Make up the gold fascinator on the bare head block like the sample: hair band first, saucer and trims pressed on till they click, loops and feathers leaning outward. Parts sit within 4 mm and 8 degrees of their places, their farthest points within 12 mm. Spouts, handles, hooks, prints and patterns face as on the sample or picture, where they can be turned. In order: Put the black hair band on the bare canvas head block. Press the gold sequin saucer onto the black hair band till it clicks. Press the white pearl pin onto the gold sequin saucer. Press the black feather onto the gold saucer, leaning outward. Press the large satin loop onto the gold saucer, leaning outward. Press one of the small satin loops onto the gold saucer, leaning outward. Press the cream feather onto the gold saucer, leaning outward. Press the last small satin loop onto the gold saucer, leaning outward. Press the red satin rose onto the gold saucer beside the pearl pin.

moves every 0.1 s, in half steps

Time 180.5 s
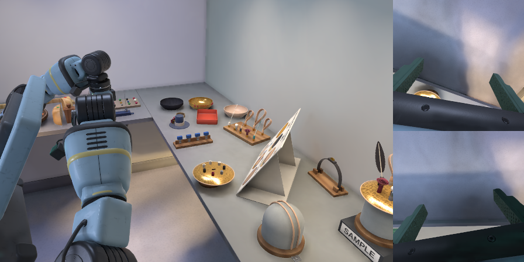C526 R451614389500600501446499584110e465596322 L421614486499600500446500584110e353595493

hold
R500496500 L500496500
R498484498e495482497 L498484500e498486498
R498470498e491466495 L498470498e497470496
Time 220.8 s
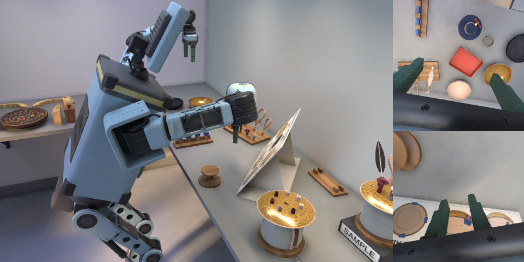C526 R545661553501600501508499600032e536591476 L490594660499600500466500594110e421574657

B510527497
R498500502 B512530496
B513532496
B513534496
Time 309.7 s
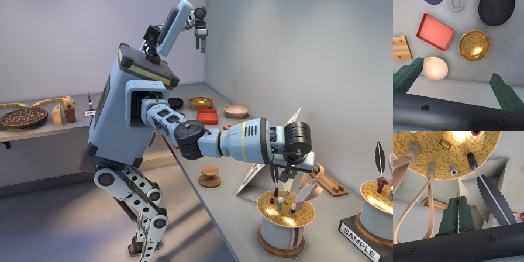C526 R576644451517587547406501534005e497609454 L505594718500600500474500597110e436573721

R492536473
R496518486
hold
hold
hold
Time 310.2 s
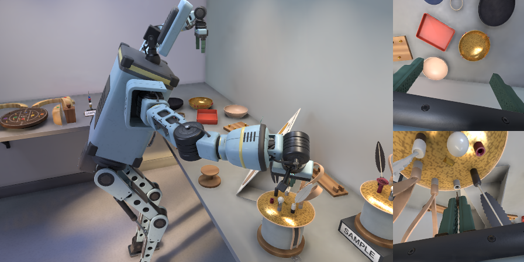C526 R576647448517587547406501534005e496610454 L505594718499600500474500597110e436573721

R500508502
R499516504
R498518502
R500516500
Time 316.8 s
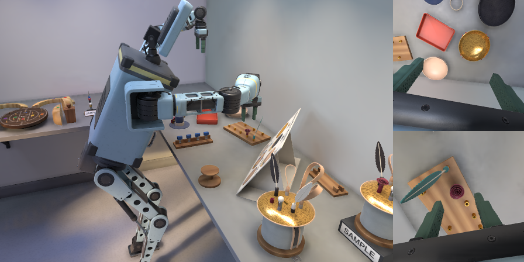C526 R571668618500600500405500468052e534613550 L505594718500600500474500597110e436574721

R506546511
R503522504
R500506502
hold
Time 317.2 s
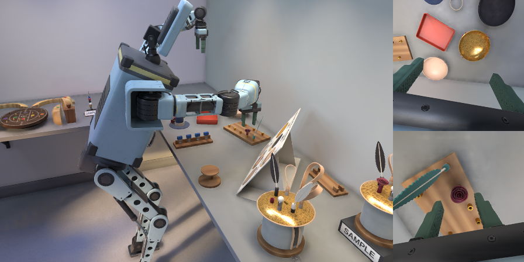C526 R571674620500600500405500468052e533616553 L505594718499600500474500597110e436573721

R500500500
R500502500
R500512498
R498524498
R498532498
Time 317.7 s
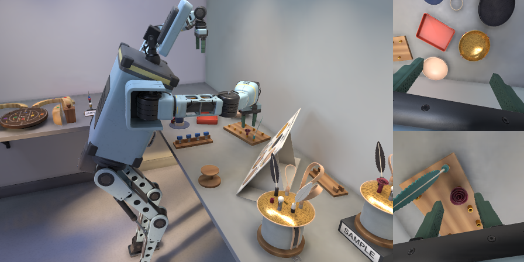C526 R571677620500600500405500468052e533618552 L505594718499600500474500597110e436573721

R500532500
R500530500
R500524502
R500516500
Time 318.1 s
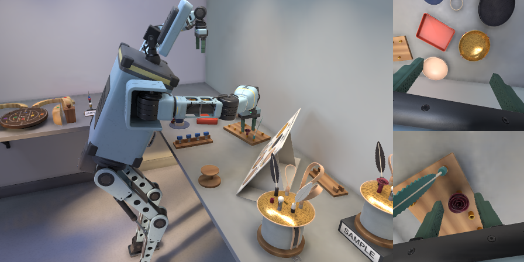C526 R571683620500600500405500468052e532621553 L505594718499600500474500597110e436573721

R500510500
hold
hold
R500500500500500500460
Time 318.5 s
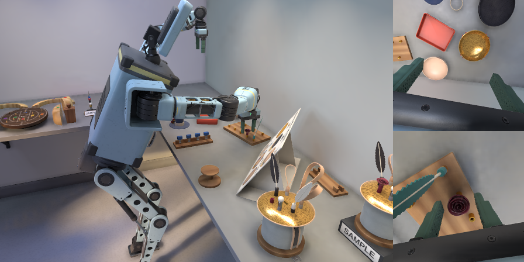C526 R571685620500600500405501468052e532622553 L505594718499600500474500597110e436573721

R500500500500500500460
R500500500500500500460
R502500500500500500490
R500500500500500500490
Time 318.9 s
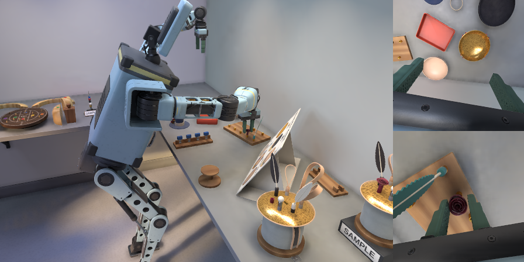C526 R571685620500600500405500468029e532622553 L505594718499600500474500597110e436573721

R500492500500500500490
R500484498500500500490
R500472500500500500490
R500466500500500500490
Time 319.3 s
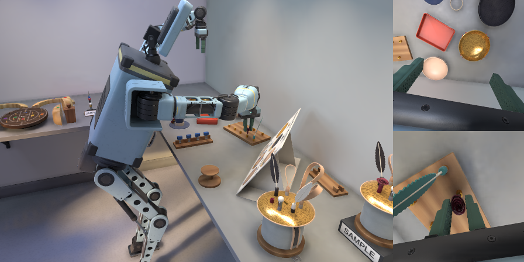C526 R571681620500600500405500468022e533620553 L505594718499600500474500597110e436573721

R500474500500500500490
R500490500500500500490
R500500500500500500490
R500502500500500500490
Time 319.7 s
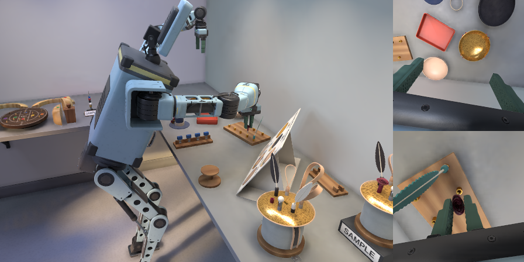C526 R571678620501600500405501468019e533619552 L505594718499600500474500597110e436573721

R500502500500500500491
hold
R500490498
R497476492e506482487
R497450482e510468472
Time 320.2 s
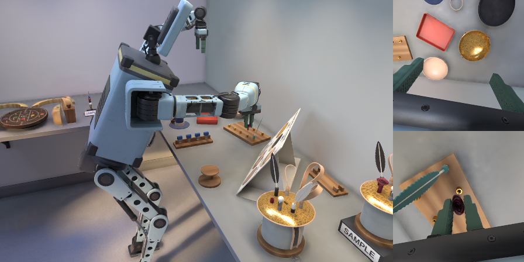C526 R571676619501600500405501468019e533617551 L505594718499600500474500597110e436573721

R495424468e514460459
R494404461e513454453
R495400454e510450452
R494400448
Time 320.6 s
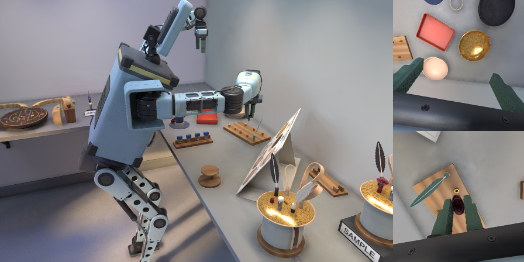C526 R570657611501600501405501468019e536608541 L505594718500600500474500597110e436573721

R495404444
R498406439
R499412431498502502500
R502418425498504500500e494448440
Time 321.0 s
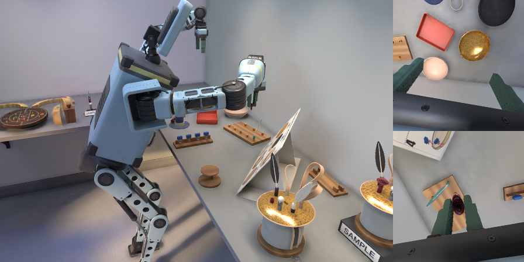C526 R570636598501600501405501469019e537599530 L505594718499600500474500597110e436573721

R503426418498504500500e489440431
R506434410498504500500e482438426 Le502500500
R507444404498504502500e480454426
R510456397500504502500e477464423
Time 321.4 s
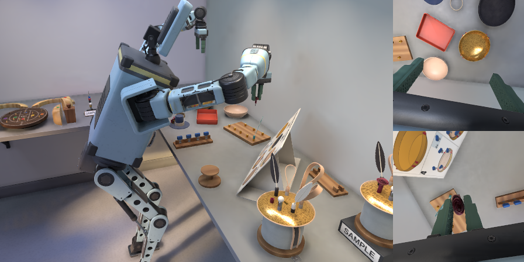C526 R571621579501600500404501472019e533587514 L505594718499600500474500597110e436574721

R511468393500504500500e475476419
R513478391498504500500e474486423
R515490390e470486428
R517496390498504500500e468494428
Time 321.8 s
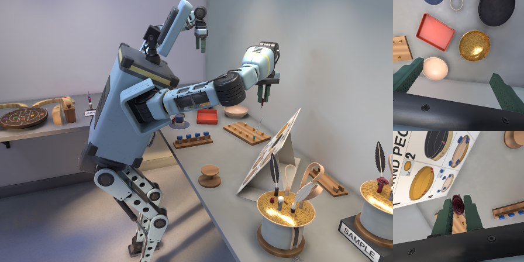C526 R574616555500600499403500474019e528583497 L505594718499600500474500597110e436574721

R515498390500504500500e471506432
R513500389500504502500e471516436
R513498389500504500500e470516440
R513500389498504500500e469514446
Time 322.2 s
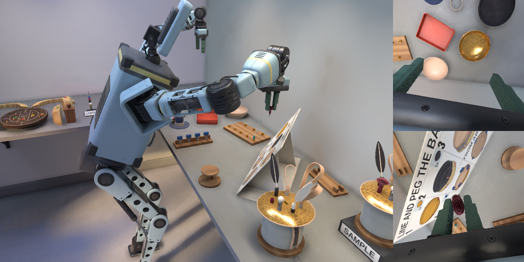C526 R577616531500600500403500477019e521585483 L505594718499600500474500597110e436574721

R511500389498504500500e470510452
R509498389
R508498387500504500500
R506500388
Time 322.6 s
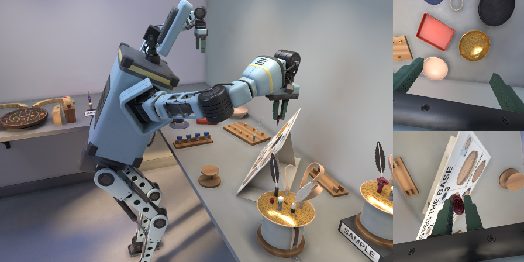C526 R579616506500600499402500480019e515588473 L505594718500600500474500597110e436573721

R507500390498504498500
R505498390498504498500e476504474
R502498388498504500500e474498478
R502498386498504500500e479500483
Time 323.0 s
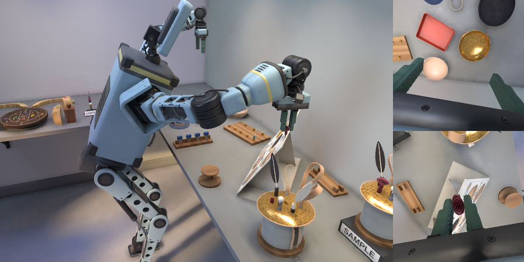C526 R579616482500600498402500483019e509589467 L505594718499600500474500597110e436574721

R500500387
R496504389500504498500
R492510390
R487522393498504500500
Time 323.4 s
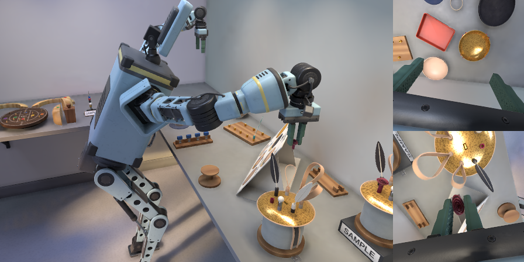C526 R579616460500600498401500485019e507591464 L505594718500600500474500597110e436574721

R478536400
R469552418498502500500
R460568440
R452580465
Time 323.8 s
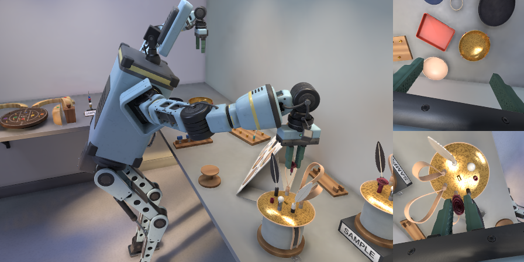C526 R572628439500600497401499487019e500597458 L505594718500600500474500597110e436574721

R445586488
R452574506
R465554512502500500500
R482530511
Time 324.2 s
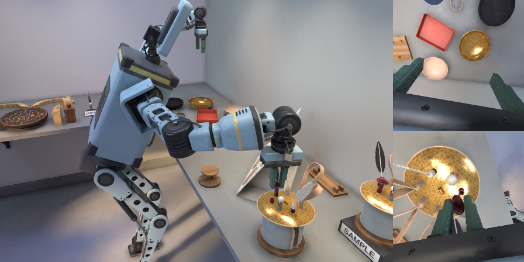C526 R562643438500600496401500487019e487606449 L505594718500600500474500597110e436574721

R493512505
hold
hold
R500506498
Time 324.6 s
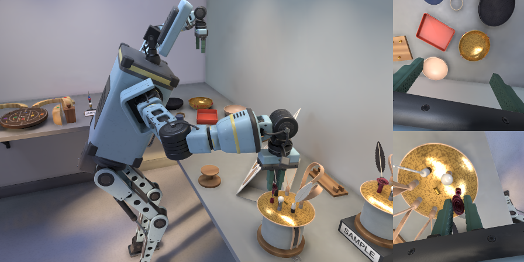C526 R561645438500600497401500487019e486607449 L505594718499600500474500597110e436574721

R502512498498502500500
R502514500
R500514502
R498516500
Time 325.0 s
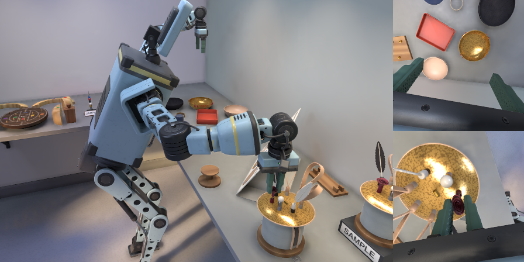C526 R561648438500600496401500488019e486607448 L505594718499600500474500597110e436574721

R500516500
R500520498
R498522498
R498524498
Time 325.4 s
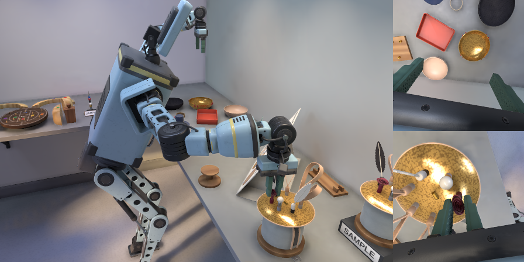C526 R561650438501600495401501488019e485608448 L504594718500600500474500597110e436574721

R497530496
R497538496
R497542496503500504500
R495540495
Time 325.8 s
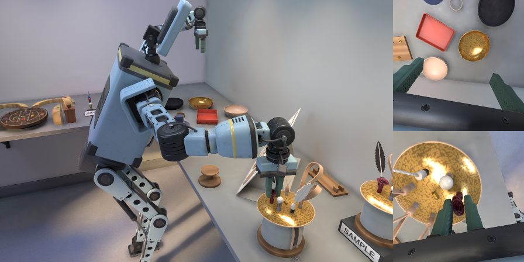C526 R561651438502600496401502487019e484608448 L504594718500600500474500597110e436574721

hold
hold
hold
R495524497
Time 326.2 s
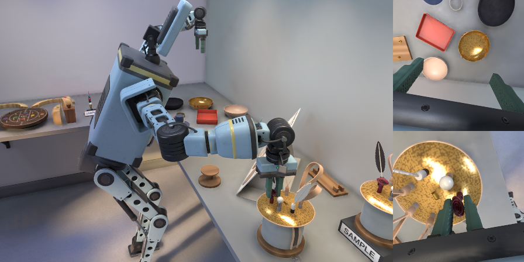C526 R561651438503600496401502487019e484608448 L504594718500600500474500597110e436574721

R498514498
R498504498
R500498498
R500496498
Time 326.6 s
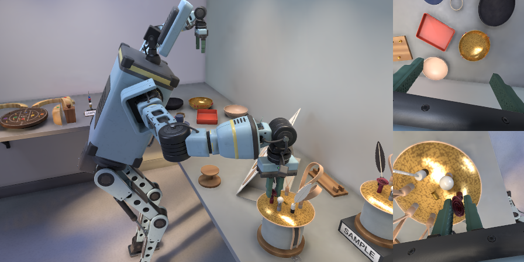C526 R561651438500600497401500487019e485608448 L505594718499600500474500597110e436574721

hold
hold
hold
R500502498
R502504498498500500526
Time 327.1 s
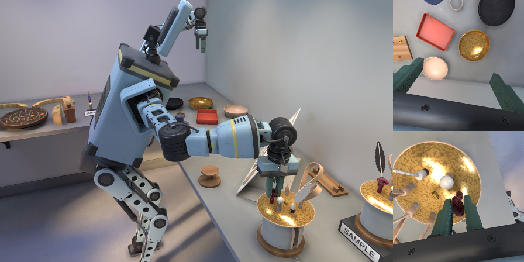C526 R561651438500600497401500487019e485608448 L505594718500600500474500597110e436574721

hold
hold
hold
hold
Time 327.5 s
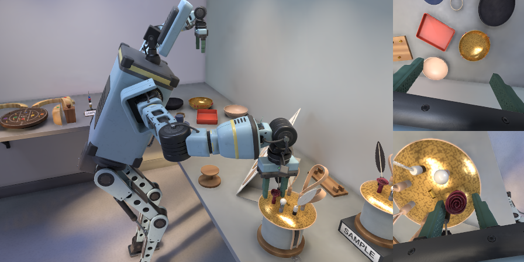C526 R561651438500600496401500488045e485608448 L505594718500600500474500597110e436574721

hold
R500486500
R500472500
R498468500
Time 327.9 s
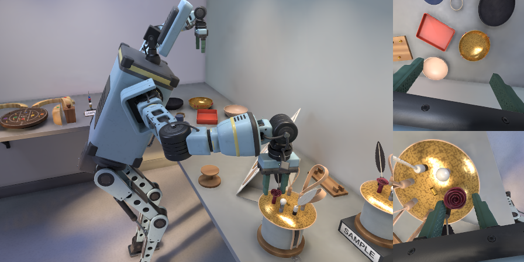C526 R561647438500600496401500487045e486607448 L505594718499600500474500597110e436574721

R498476500
R498486500
hold
hold
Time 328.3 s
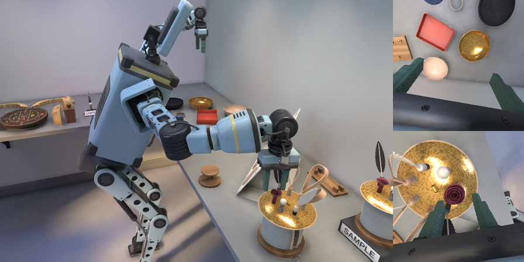C526 R561645438500600496401500487045e486607449 L505594718499600500474500597110e436574721

R500502498500500500460
R500502498500500500460
R500500500500500500462
hold
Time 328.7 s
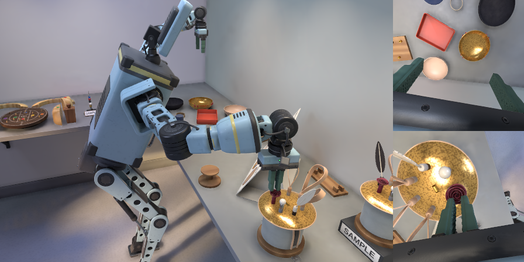C526 R561645438500600496401500487002e486607449 L505594718500600500474500597110e436574721

hold
hold
R500504500
R500510500
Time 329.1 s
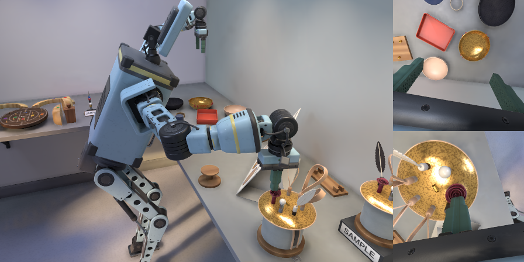C526 R561645438500600496401500487000e486607449 L505594718500600500474500597110e436574721

R500520498
R498524498
R497530496
R497538494
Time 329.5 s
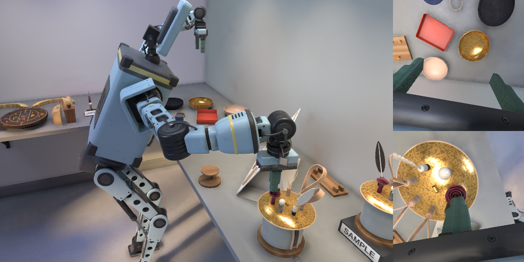C526 R561646438502600495401501488000e485607448 L504594718500600500474500597110e436574721

R497544494
R497546494
R497546494503500506500
hold
hold
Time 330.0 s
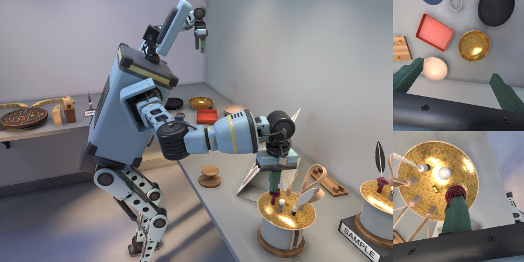C526 R561646438503600495401502488000e485607448 L504594718500600499474500597110e436574721

R499530496
R501516496
R502506498
R502500498502500502540
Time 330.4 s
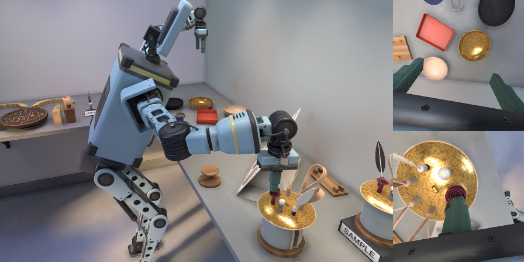C526 R561646438500600496401500488000e486607449 L505594718499600500474500597110e436574721

R504500497500500500540
R502500500500500500540
R500500502500500500533
hold
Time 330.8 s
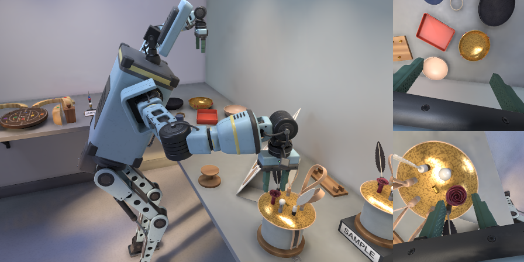C526 R561646438500600496401500488048e486607449 L505594718500600500474500597110e436574721

hold
hold
R500510500
R500520500
R500522500
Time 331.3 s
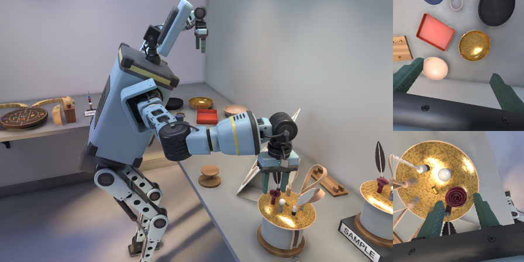C526 R561647438500600496401500488048e485608448 L505594718500600500474500597110e436574721

R500518500
hold
hold
R500500500500500500460
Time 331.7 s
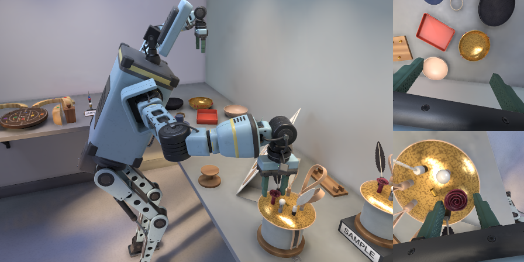C526 R561650438500600496401500488048e485608448 L505594718500600500474500597110e436574721

R500500500500500500460
R500502500500500500460
R500500500500500500490
R500500502500500500490
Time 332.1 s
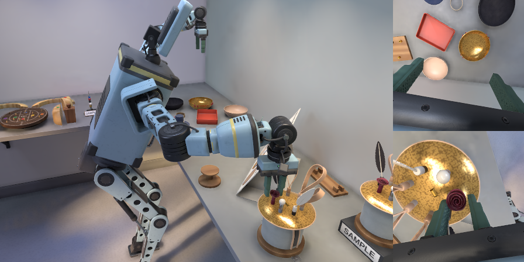C526 R561650438500600496401500488031e485608448 L505594718500600500474500597110e436574721

R500500502500500500490
R500500500500498500490
R500500500500498500490
R500500500500500500490
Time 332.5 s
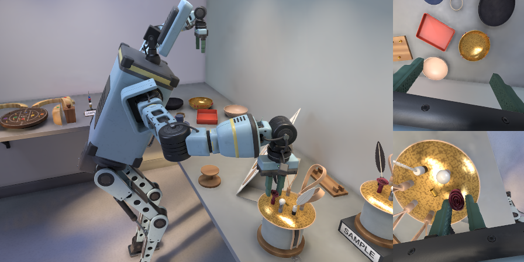C526 R561650438500600496401500488023e485608448 L505594718499600500474500597110e436574721

R500500500500500500490
R500500500500498500490
R500500500500498500490
R500500500500500500490
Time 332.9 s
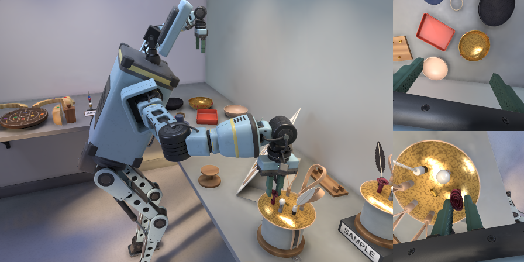C526 R561650438500600496401500488019e485608448 L505594718499600500474500597110e436574721

R500500500500500500490
hold
R500498500
R500496500500498500500
hold
R500498500500498500490
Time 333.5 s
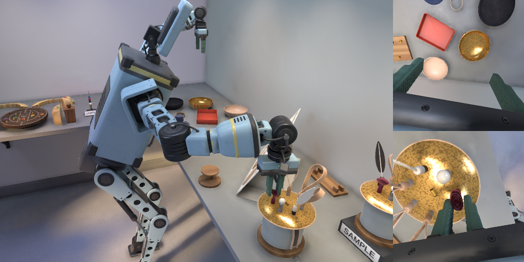C526 R561649438500600496401500487018e485608448 L505594718499600500474500597110e436574721

R500498500500500500491
R500498500500500500491
R500498500500500500490
hold
R500500500
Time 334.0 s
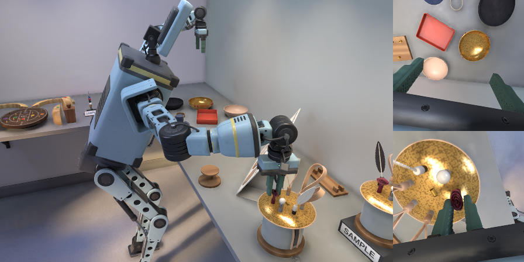C526 R561649438500600497401499487018e486608448 L505594718499600500474500597110e436574721

hold
hold
R498504500
R498508502500500500527
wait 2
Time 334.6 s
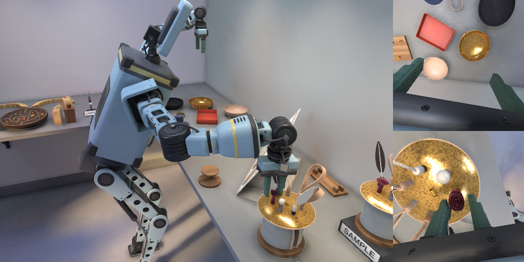C526 R561650439500600497401500487039e485608448 L505594718499600500474500597110e436574721

hold
hold
hold
R501498492504500499500
R502496486510500498460
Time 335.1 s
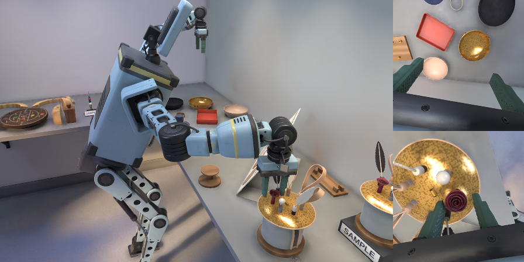C526 R561650438500600498401500487045e485608448 L505594718499600500474500597110e436574721

R502496489508500499460
R501498496502500500462
hold
hold
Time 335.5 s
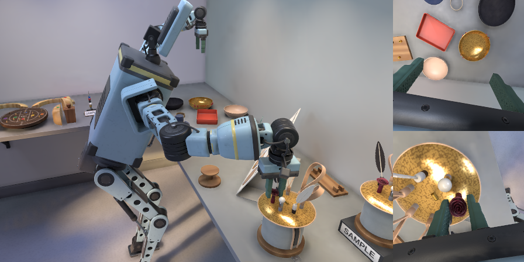C526 R561650437500600501401501487026e486608449 L505594718499600500474500597110e436574721

hold
R499500504498500498500
R499500506496500499500
R499500504
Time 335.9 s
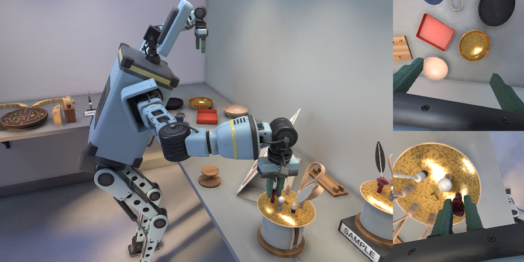C526 R561650437501600500401501487019e485608448 L505594718499600500474500597110e436574721

R500500502
hold
hold
R500504500
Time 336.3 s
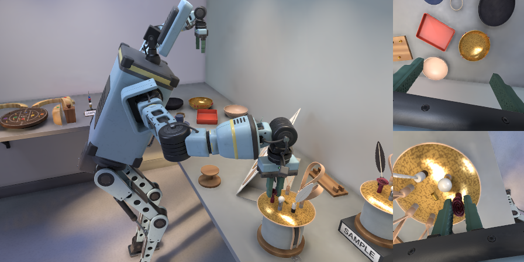C526 R561650437501600499401501487018e485608448 L505594718499600500474500597110e436574721

R500508500
hold
R500502500500500500527
hold
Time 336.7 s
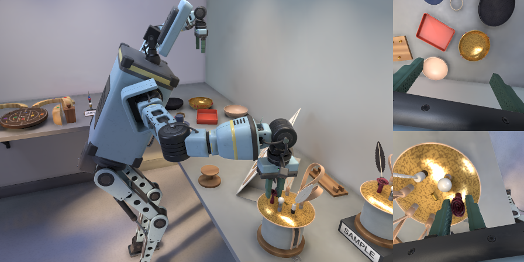C526 R561651437501600499401501487031e485608448 L505594718499600500474500597110e436574721

hold
hold
hold
hold
R502490488498500498500
